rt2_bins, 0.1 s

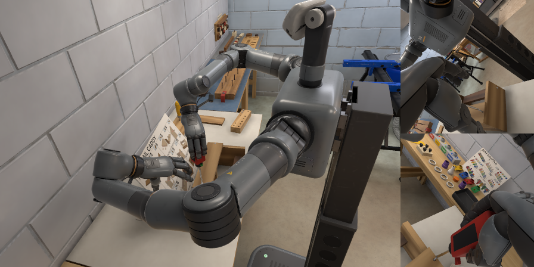R 365 126 304, -7 7 -99, -56 82 10, 31, tips -5 19 120, 25 61 123, 6 72 124, -14 67 122. L 380 297 300, -1 -38 -93, 74 62 -26, 96, tips 16 10 123, 29 -103 124, 6 -103 125, -18 -103 121. Base. Camera -7 775 892, 41 -72 -57, -89 -44 -8

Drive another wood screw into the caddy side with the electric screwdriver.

0 128 128 128 128 128 128 210 128 128 128 128 128 128 128 128 128 128 128 128 128 128 128 128 128 128 0 128 128 128 128 128 128 128 128 128 128 128 128 128 128 128
